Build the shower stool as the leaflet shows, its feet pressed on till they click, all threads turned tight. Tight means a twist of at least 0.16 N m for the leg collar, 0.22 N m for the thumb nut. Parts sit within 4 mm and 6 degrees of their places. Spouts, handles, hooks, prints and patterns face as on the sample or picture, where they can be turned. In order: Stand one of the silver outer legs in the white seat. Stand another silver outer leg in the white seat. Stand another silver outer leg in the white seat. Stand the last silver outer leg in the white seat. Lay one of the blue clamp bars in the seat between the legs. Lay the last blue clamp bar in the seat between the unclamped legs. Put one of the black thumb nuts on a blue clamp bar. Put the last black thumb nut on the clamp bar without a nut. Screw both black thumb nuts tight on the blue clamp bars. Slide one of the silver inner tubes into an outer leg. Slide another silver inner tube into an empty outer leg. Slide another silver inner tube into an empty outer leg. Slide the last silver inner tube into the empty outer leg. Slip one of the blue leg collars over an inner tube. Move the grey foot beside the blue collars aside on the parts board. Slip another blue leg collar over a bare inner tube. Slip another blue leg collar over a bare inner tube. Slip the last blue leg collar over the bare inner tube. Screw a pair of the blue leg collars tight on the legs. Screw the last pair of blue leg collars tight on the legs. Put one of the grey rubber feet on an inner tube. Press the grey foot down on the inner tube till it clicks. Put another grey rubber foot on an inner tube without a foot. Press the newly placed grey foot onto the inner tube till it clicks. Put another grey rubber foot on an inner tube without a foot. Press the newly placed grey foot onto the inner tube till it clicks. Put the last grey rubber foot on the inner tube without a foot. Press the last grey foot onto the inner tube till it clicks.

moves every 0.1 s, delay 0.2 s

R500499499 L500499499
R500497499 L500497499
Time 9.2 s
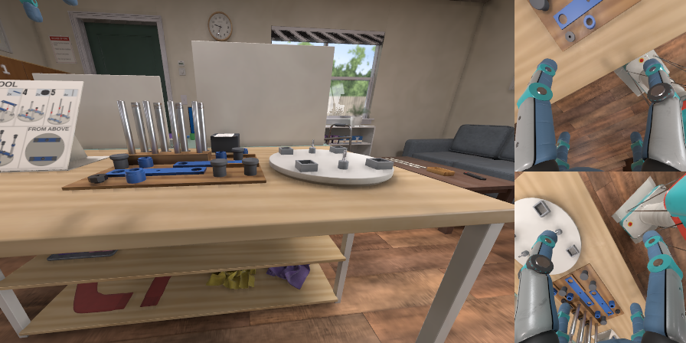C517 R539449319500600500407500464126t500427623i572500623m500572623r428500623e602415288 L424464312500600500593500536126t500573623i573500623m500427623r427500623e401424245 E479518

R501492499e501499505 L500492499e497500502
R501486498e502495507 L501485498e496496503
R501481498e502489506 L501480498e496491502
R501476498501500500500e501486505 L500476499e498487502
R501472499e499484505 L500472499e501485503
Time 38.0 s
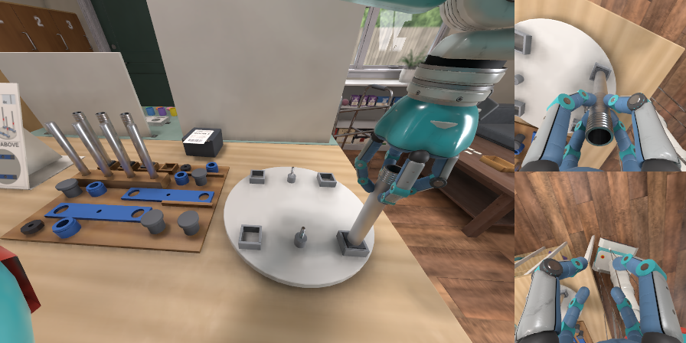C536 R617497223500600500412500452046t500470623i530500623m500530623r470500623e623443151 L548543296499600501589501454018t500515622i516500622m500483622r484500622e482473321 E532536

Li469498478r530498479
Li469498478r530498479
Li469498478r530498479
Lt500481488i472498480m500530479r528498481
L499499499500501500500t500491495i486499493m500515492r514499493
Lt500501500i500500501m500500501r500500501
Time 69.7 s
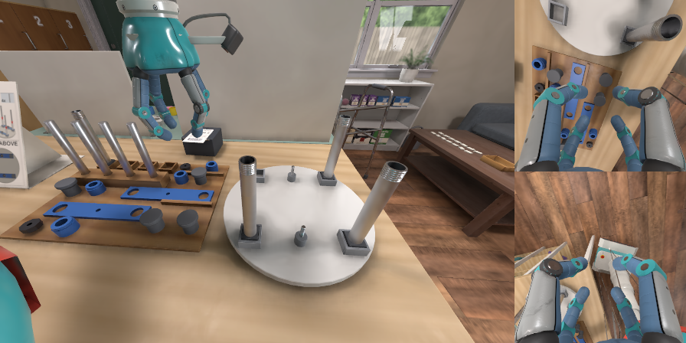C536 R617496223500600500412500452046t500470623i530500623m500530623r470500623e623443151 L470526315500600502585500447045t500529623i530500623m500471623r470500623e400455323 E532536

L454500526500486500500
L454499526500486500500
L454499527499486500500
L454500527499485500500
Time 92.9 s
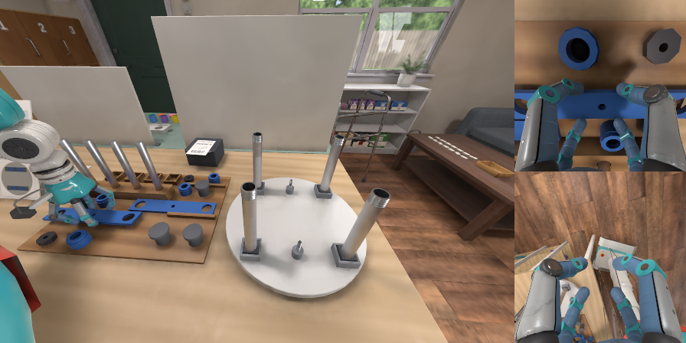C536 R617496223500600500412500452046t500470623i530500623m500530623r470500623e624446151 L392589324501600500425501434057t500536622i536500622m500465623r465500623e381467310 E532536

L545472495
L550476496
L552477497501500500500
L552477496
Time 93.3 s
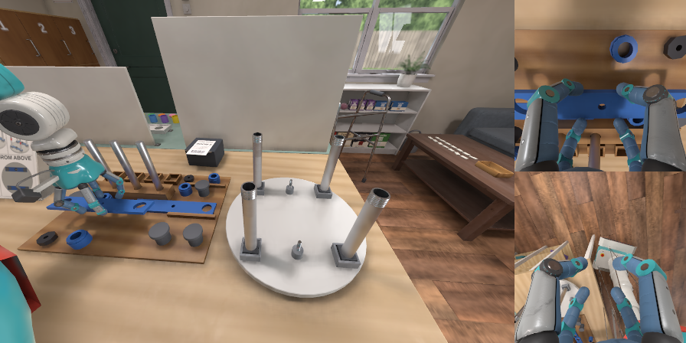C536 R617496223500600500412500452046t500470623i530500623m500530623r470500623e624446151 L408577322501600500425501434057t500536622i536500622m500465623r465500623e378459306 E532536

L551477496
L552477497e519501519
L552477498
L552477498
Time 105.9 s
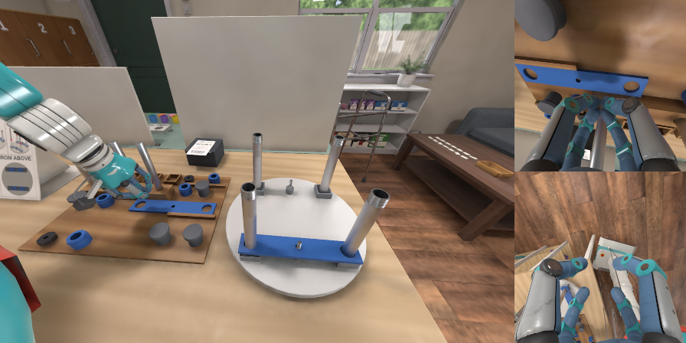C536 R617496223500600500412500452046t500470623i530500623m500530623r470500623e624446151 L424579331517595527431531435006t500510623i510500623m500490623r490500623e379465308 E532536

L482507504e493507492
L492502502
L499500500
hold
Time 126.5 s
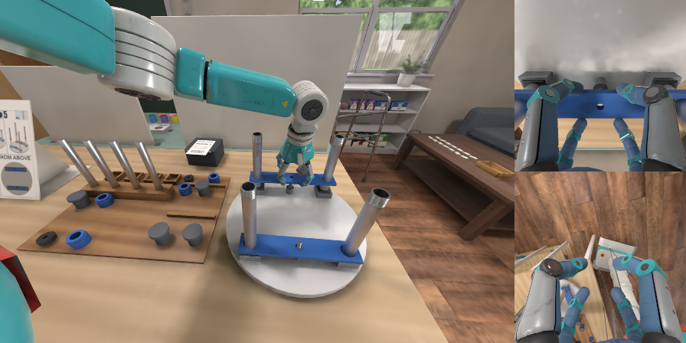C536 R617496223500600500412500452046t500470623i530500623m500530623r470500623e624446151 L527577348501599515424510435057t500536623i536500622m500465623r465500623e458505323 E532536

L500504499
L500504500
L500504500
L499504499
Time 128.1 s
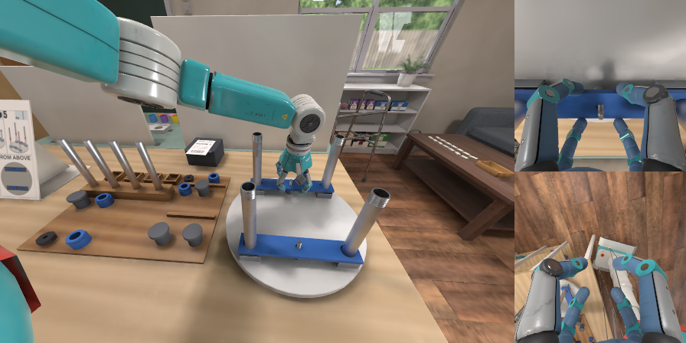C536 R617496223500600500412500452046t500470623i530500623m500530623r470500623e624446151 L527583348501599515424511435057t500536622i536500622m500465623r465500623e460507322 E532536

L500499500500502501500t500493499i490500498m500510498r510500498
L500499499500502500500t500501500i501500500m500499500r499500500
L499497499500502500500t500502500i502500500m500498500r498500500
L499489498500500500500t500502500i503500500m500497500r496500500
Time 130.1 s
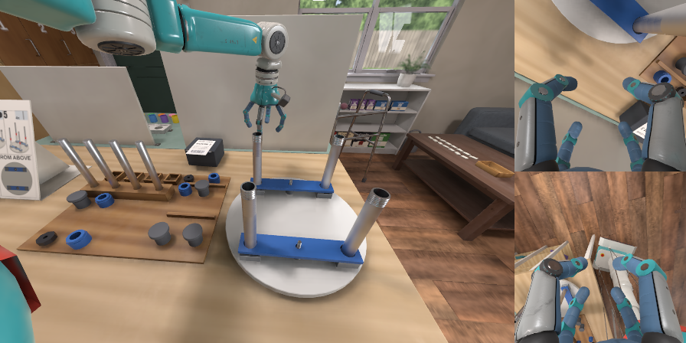C536 R617496223500600500412500452046t500470623i530500623m500530623r470500623e624446151 L505552380497599510476509403076t500545623i545500622m500455623r455500623e449490331 E532536

L465510495499481499500
L464512492499481498500
L464513489499481498500
L465513487499481499500
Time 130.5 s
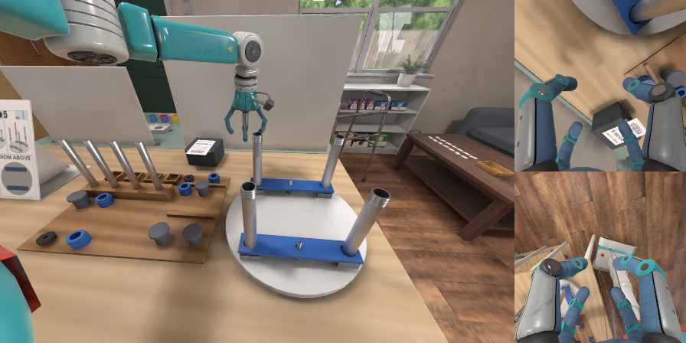C536 R617496223500600500412500452046t500470623i530500623m500530623r470500623e624446151 L490556380497600508505508400076t500545623i545500622m500455623r455500623e436493331 E532536

L465514487499481499500
L464516486499480499500
L464517486499480499500
L464518488499481498500
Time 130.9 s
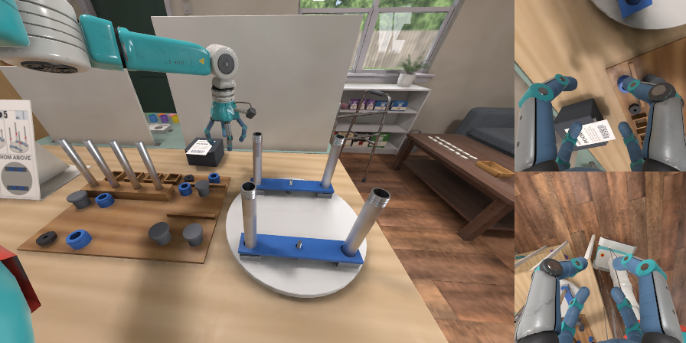C536 R617496223500600500412500452046t500470623i530500623m500530623r470500623e624446151 L473564374497600505536506407076t500545623i545500622m500455623r455500623e417497327 E532536

L464519489499481498500
L465518490499481499500
L466518492499481499500
L468518496499482499500
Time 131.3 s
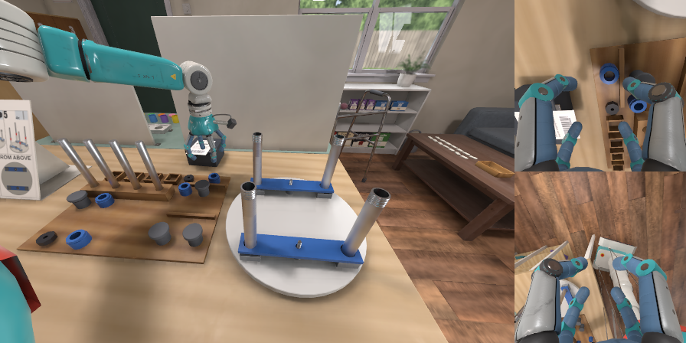C536 R617496223500600500412500452046t500470623i530500623m500530623r470500623e624446151 L460571369498600503559503419076t500545623i545500622m500455623r455500623e407498323 E532536

L470517499499483499500
L477512501499487499500
L484508501499491499500
L492504501500495499500
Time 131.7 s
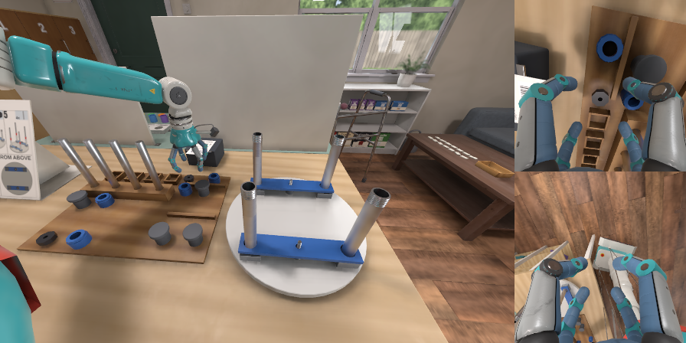C536 R617496223500600500412500452046t500470623i530500623m500530623r470500623e624446151 L446579367499600501579501438076t500545623i545500622m500455623r455500623e399500318 E532536

hold
hold
hold
L502505501t500495500i495500500m500505500r505500500
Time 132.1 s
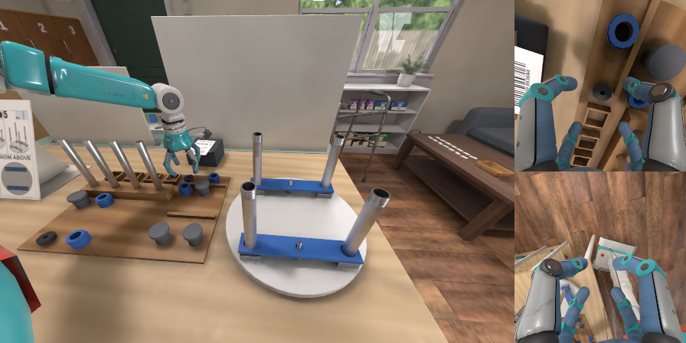C536 R617496223500600500412500452046t500470623i530500623m500530623r470500623e624446151 L442582368500600500584500445076t500545623i545500622m500455623r455500623e398501317 E532536

L503512503500499500500
L502518504t500495500m500505500r505500500
L501520503500499500500t500498500i497500500m500503500r504500500
L500519501t500492499i488500499m500512498r512500498
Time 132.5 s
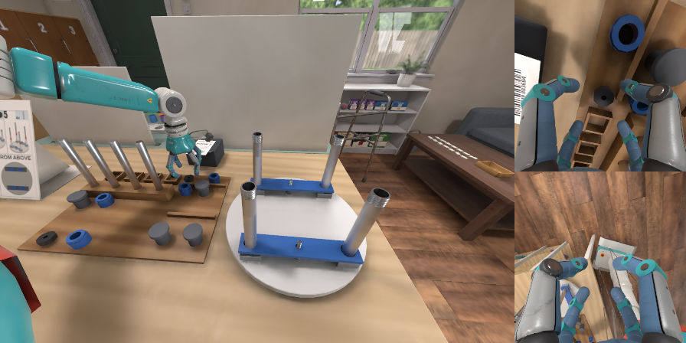C536 R617496223500600500412500452046t500470623i530500623m500530623r470500623e624446151 L443586369500600500584500446069t500541623i542500622m500459623r459500623e400502317 E532536

L500514500t500497500i495500500m500505499r505500499
L500507499t500501501i501500501m500499501r499500501
Lm500495501r495500501
hold
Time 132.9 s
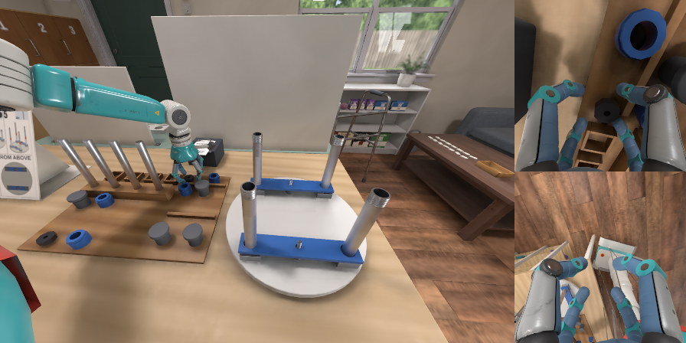C536 R617496223500600500412500452046t500470623i530500623m500530623r470500623e624446151 L443593369500600500585500447056t500536622i535500622m500466622r466500622e404507317 E532536

Lt500501500
L500499500t500495500i495500500m500504500r504500500
Lt500487500i488500500m500512500r512500500
Li488500500m500512500r512500500
Lt500496499i495500499m500505499r505500499
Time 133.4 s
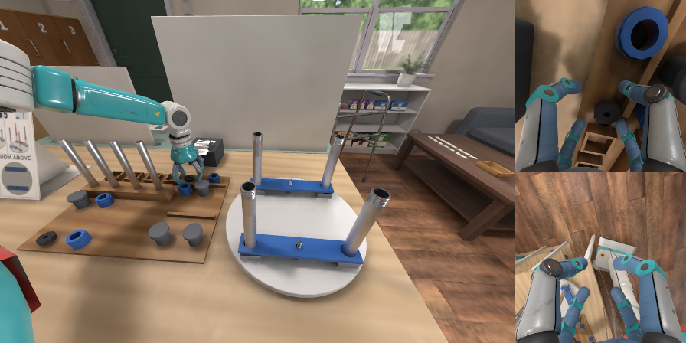C536 R617496223500600500412500452046t500470623i530500623m500530623r470500623e624446151 L443593369500600500585500447062t500538623i538500623m500462623r462500623e404507317 E532536

Lt500491497i487500496m500513496r513500496
Lt500497499i497500499m500503499r503500499
Lt500491498i489500497m500510497r510500497
Lt500502501i503500502m500497502r497500502
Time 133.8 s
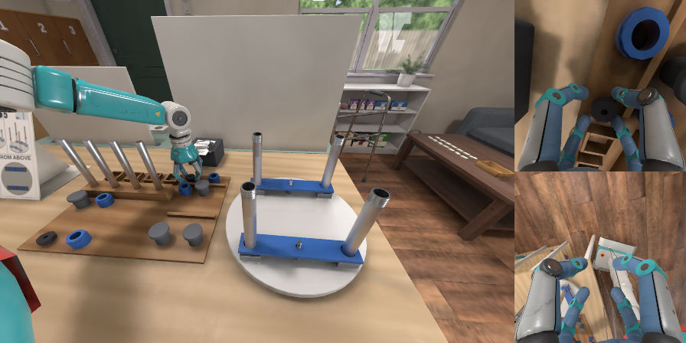C536 R617496223500600500412500452046t500470623i530500623m500530623r470500623e624446151 L443593369500600500585500447040t500527623i527500622m500473622r474500622e404507317 E532536

Lt500497499i495500499m500504499r505500499
Lt500493497i489500496m500511496r511500496
Li489500496m500510496r510500496
Lt500497499i494500498m500505499r506500498
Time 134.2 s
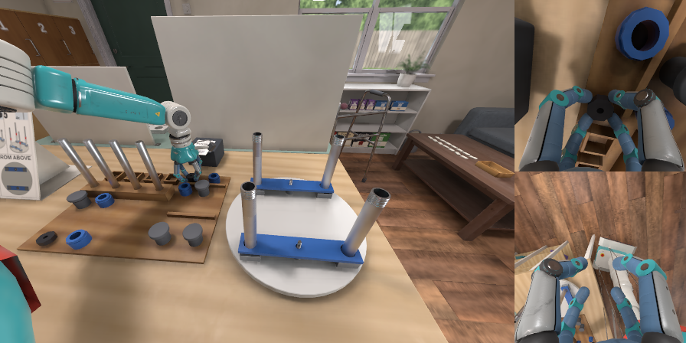C536 R617496223500600500412500452046t500470623i530500623m500530623r470500623e624446151 L443593369500600500585500447031t500522622i522500622m500478621r478500622e404507317 E532536

Lt500499500i497500499m500502500r503500499
Lt500500501i499500500m500501500r501500500
Lm500501500r501500500
Lt500499500
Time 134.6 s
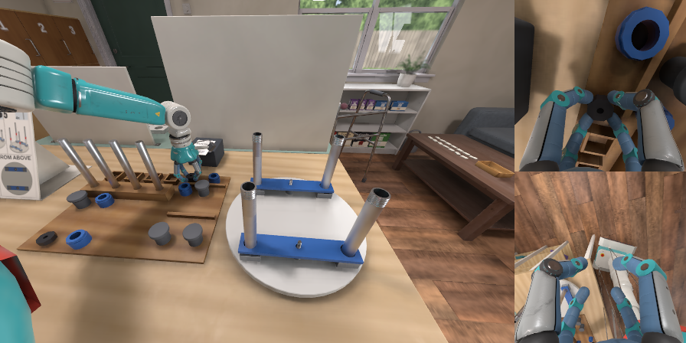C536 R617496223500600500412500452046t500470623i530500623m500530623r470500623e624446151 L443593369500600500585500447030t500522622i521500622m500478622r478500622e404507317 E532536

Lt500495498i492500497m500507497r507500497
Lt500491496i487500494m500513494r513500494
Li487500494r513500494
L500497499
L500489499r512500495
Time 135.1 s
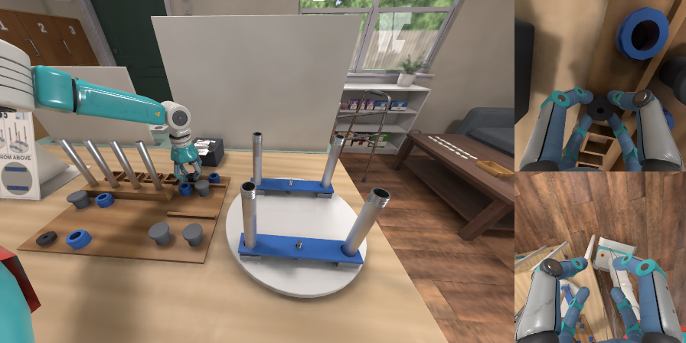C536 R617496223500600500412500452046t500470623i530500623m500530623r470500623e624446151 L443593369500600500585500447029t500521622i521500622m500479621r479500621e404507317 E532536

L501479498
L507469493500503500500
L516464487500507500500
L525463480500510500500
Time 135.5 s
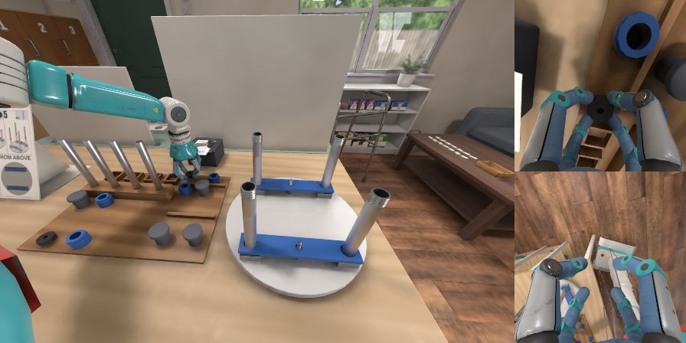C536 R617496223500600500412500452046t500470623i530500623m500530623r470500623e624446151 L443589369500600500585500447028t500521622i521500622m500479621r479500621e402505317 E532536

L532465476500512500500e498491503
L535467474500514500500
L537467474500514500500
L537466476500513500500
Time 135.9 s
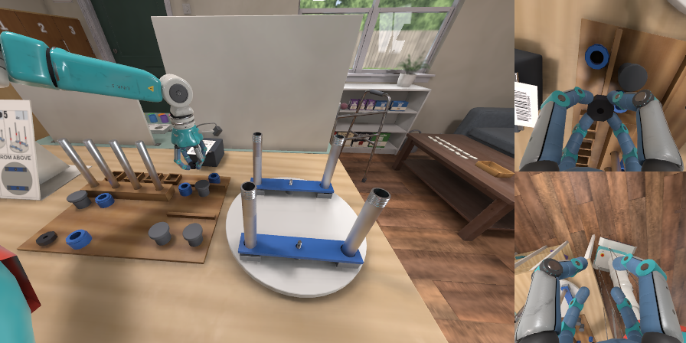C536 R617496223500600500412500452046t500470623i530500623m500530623r470500623e624446151 L453574361500600500576500435028t500521622i521500622m500479621r479500621e399499318 E532536

L537467476500513500500
L538469475499514500500
L539471474499514500500
L540474473500515500500
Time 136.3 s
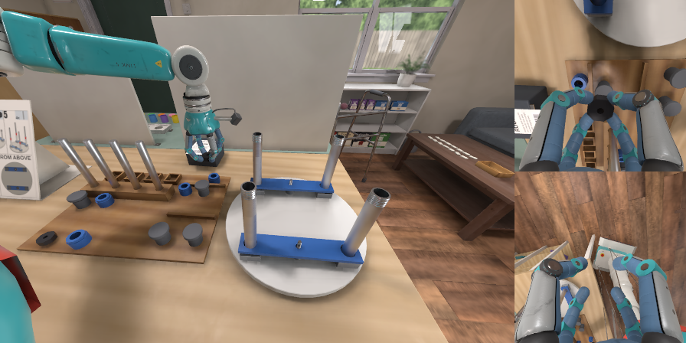C536 R617496223500600500412500452046t500470623i530500623m500530623r470500623e624446151 L469561351500600501562500421028t500521622i521500622m500479621r479500621e403496322 E532536

L541478472500516500500
L542485469500516500500
L542491466500516500500
L541497464500516500500
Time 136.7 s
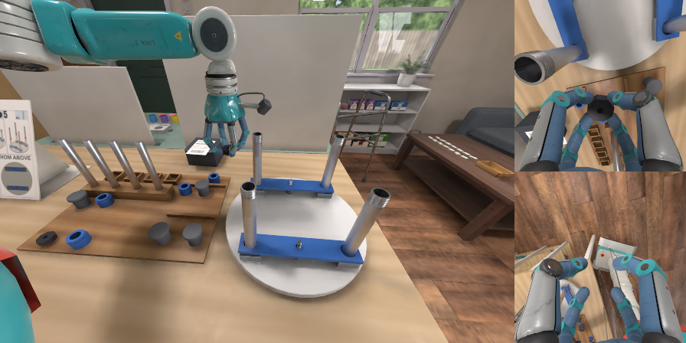C536 R617496223500600500412500452046t500470623i530500623m500530623r470500623e624446151 L489549338500600500539500408028t500521622i521500622m500479621r479500621e419496328 E532536

L539501463499516500500
L534505461499517500500e537514497
L528510460500518500500
L522516462500516500500
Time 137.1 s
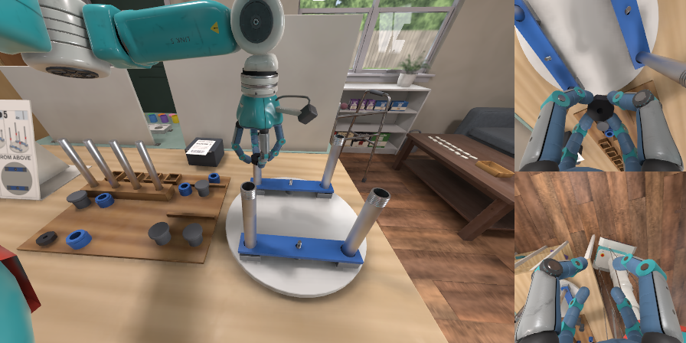C536 R617496223500600500412500452046t500470623i530500623m500530623r470500623e624446151 L506549322500600500516500401028t500521622i521500622m500479621r479500621e436500329 E532536

L518521466500512499500
L515529472500508499500
L513535479500504500500
L509532486500502500500
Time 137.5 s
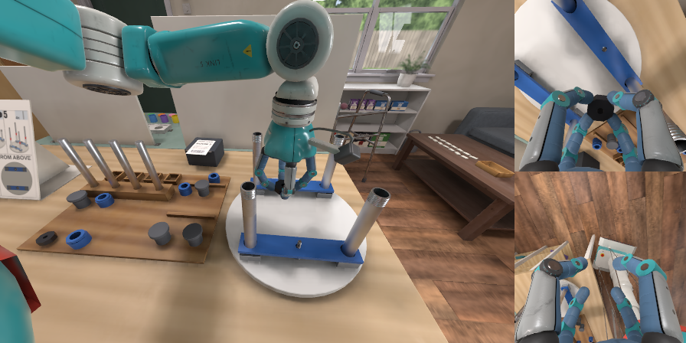C536 R617496223500600500412500452046t500470623i530500623m500530623r470500623e624446151 L515555308500600500496500400028t500521622i521500622m500479621r479500621e444504326 E532536

L505523492
L502511497500501500500
L500503499
hold
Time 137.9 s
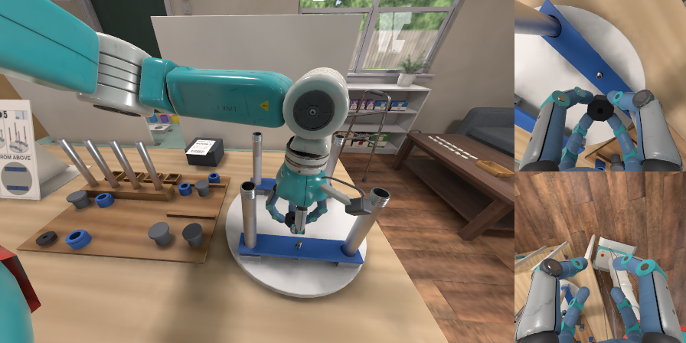C536 R617496223500600500412500452046t500470623i530500623m500530623r470500623e624446151 L519568302500600500492500400028t500521622i521500622m500479621r479500621e449511322 E532536

hold
L503502496
L507507493
L508510492499500500500
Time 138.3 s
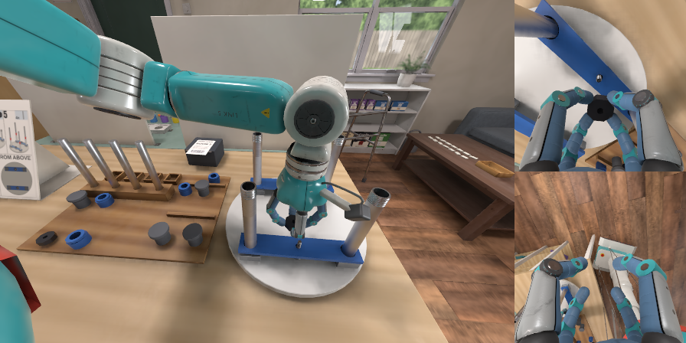C536 R617496223500600500412500452046t500470623i530500623m500530623r470500623e624446151 L520570301500600500491500400028t500521622i521500622m500479621r479500621e450512321 E532536

L507511492
L504510495
L502508497
L500504499t500491496i488501495m500511496r512501496
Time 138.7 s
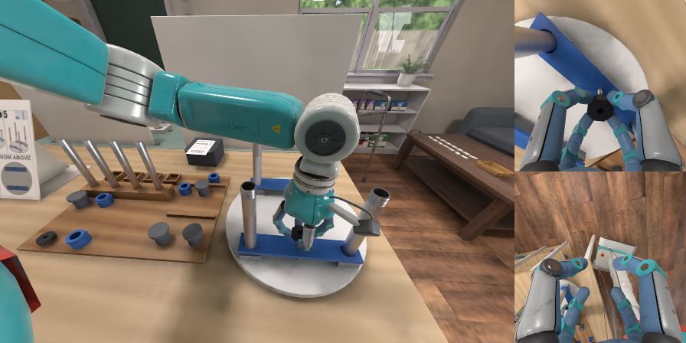C536 R617496223500600500412500452046t500470623i530500623m500530623r470500623e624446151 L522575298500600499491499400028t500521622i521500622m500479621r479500621e453514320 E532536

L500501499
hold
hold
hold
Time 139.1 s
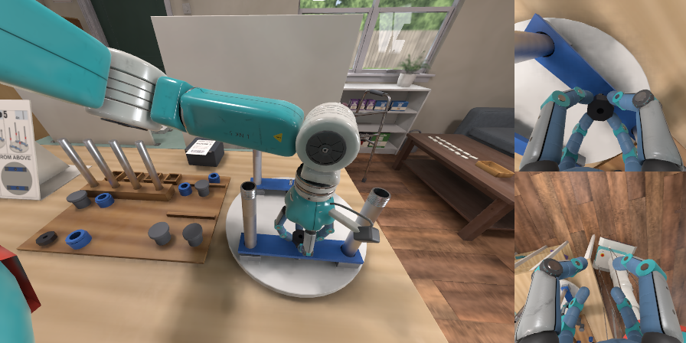C536 R617496223500600500412500452046t500470623i530500623m500530623r470500623e624446151 L523577298500600499491499400028t500521622i521500622m500479622r479500622e454515319 E532536

L500501500e498504497
L500503500
L499504500
L499503499
L500503499
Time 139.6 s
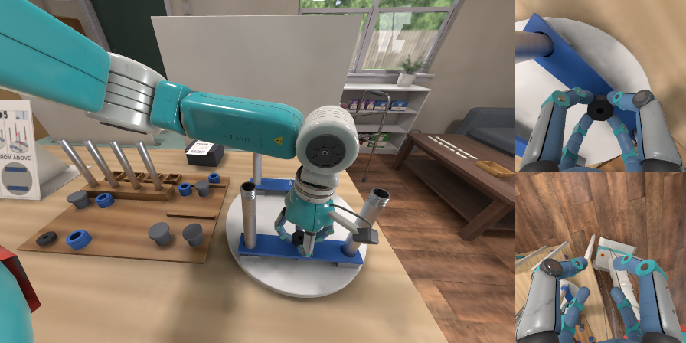C536 R617496223500600500412500452046t500470623i530500623m500530623r470500623e624446151 L523578298500600499491499400028t500521622i521500622m500479622r479500622e453516318 E532536

L500504500
L500504500
L499503499
L499499500
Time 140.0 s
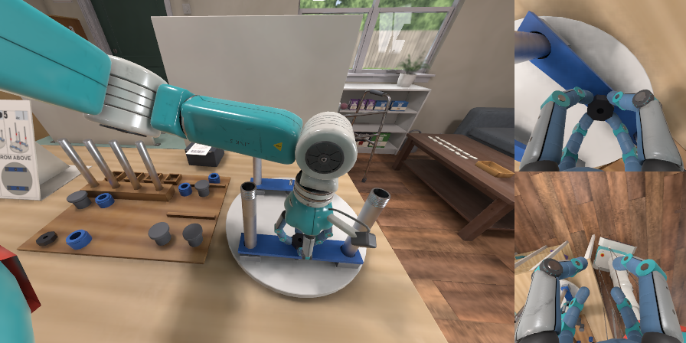C536 R617496223500600500412500452046t500470623i530500623m500530623r470500623e624446151 L523580298500600499491499400028t500521622i521500622m500479622r479500622e454517317 E532536

hold
hold
hold
hold
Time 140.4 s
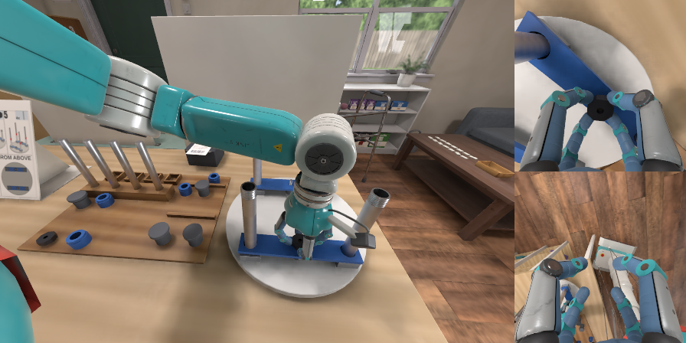C536 R617496223500600500412500452046t500470623i530500623m500530623r470500623e624446151 L523580298500600499491499400028t500521622i521500622m500479622r479500622e454517317 E532536

hold
L499499500500501500500t500494498i491500497m500508497r509500497
Lt500498499i497500499m500503499r503500499
L499499500500502500500t500501500i501500500m500499500r499500500
L499498500t500502500i502500500m500498500r498500500
L499489502500500500500t500503500i503500500m500497500r497500500
L497480506501497499500t500504500i504500500m500495500r495500500
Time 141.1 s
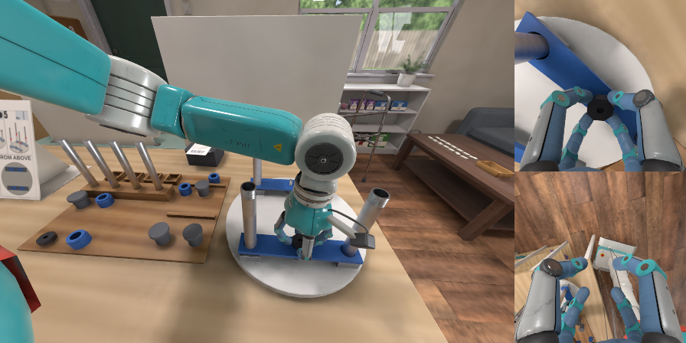C536 R617496223500600500412500452046t500470623i530500623m500530623r470500623e624446151 L523580298500600499489499401030t500522622i522500622m500478622r479500622e453517317 E532536

L494476517503495493500t500507500i507500500m500493501r493500501
L489477529505493488500m500494501r493500501
L485476537506493485500t500504501m500495501
L483473540507493484500i502500501
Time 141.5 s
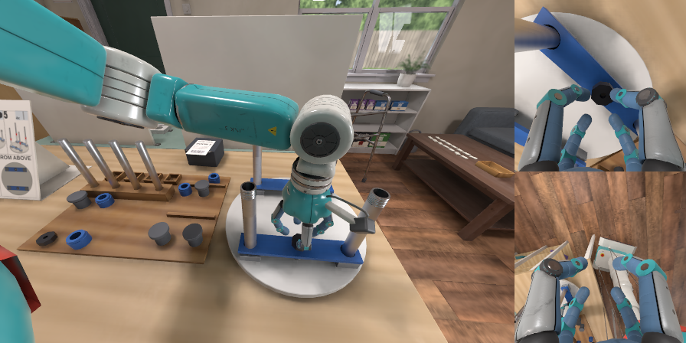C536 R617496223500600500412500452046t500470623i530500623m500530623r470500623e624446151 L522574302504600501493501400040t500527622i527500622m500474622r474500622e450514320 E532536

L481469538508494483500
L479466536510496484500
L477462533511497485500
L477459530512497485500e452482496
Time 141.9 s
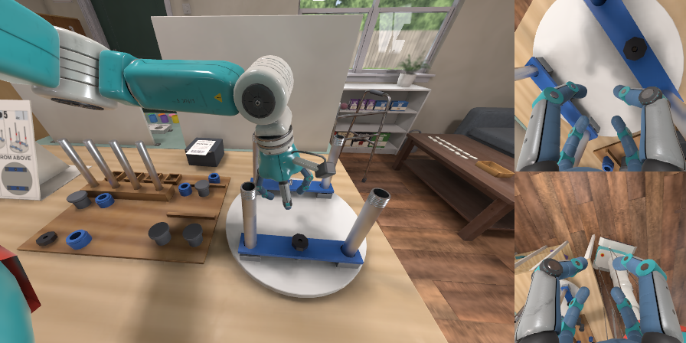C536 R617496223500600500412500452046t500470623i530500623m500530623r470500623e624446151 L515562318526596512505512401048t500531623i531500623m500469623r470500623e430508325 E532536

L476457524512499485500
L476455518513501486500
L476453512514503488500
L475455507513504490500
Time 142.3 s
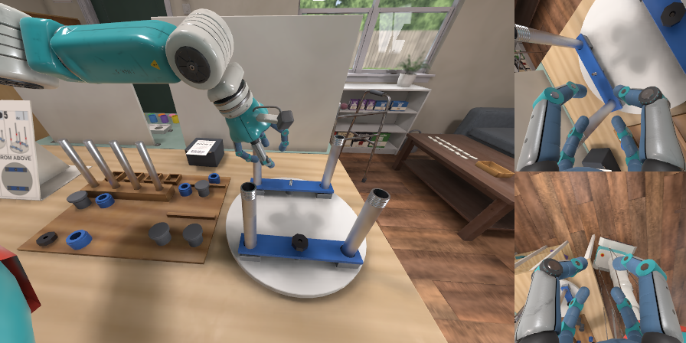C536 R617496223500600500412500452046t500470623i530500623m500530623r470500623e624446151 L506546332546584529512526404048t500531623i531500623m500469623r469500623e409499323 E532536

L472471503508502493500
L469492502501499497500
L467516502494496501500
L466534501489494505500
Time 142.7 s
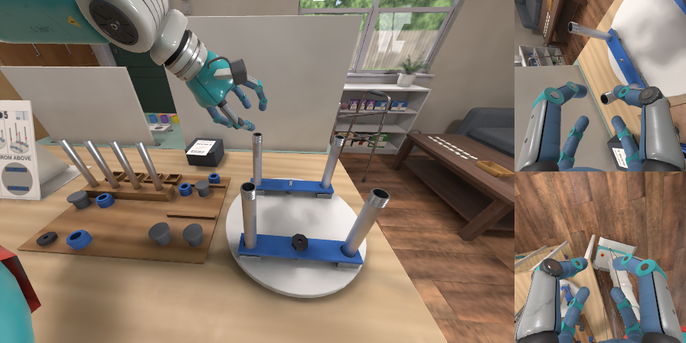C536 R617496223500600500412500452046t500470623i530500623m500530623r470500623e624446151 L495528336559570540514540409048t500531623i531500623m500469623r469500623e391486318 E532536

L464541500486493507500
L463540498486493507500
L461538496487492506500
L459536494487491505500
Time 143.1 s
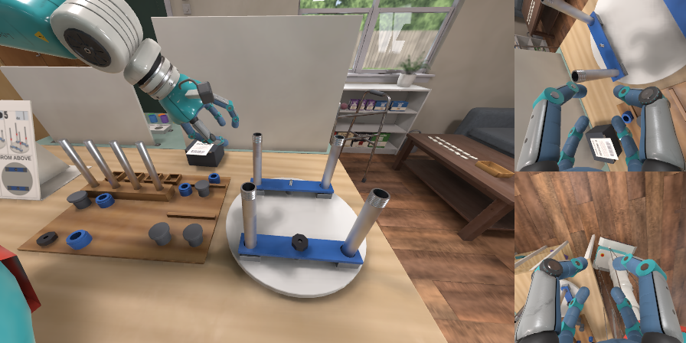C536 R617496223500600500412500452046t500470623i530500623m500530623r470500623e624446151 L480540336552578534519528406048t500531623i531500623m500469623r469500623e382481311 E532536

L458534492488491505500
L457533492488491506500
L455531491488490506500
L454527489490489506500
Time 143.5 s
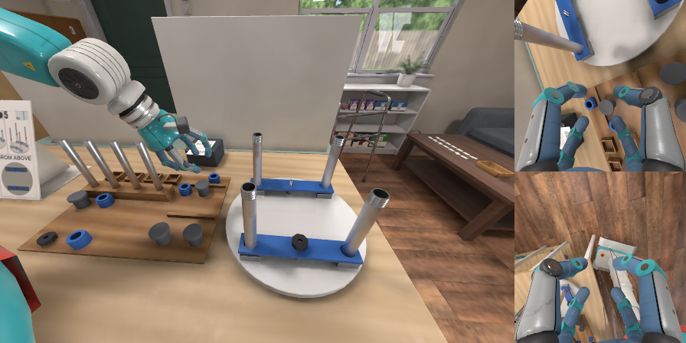C536 R617496223500600500412500452046t500470623i530500623m500530623r470500623e624446151 L463556333542588524530512405048t500531623i531500623m500469623r469500623e377478306 E532536

L453525487490489505500
L452524487491489505500
L451521487491489506500
L451518486492489506500
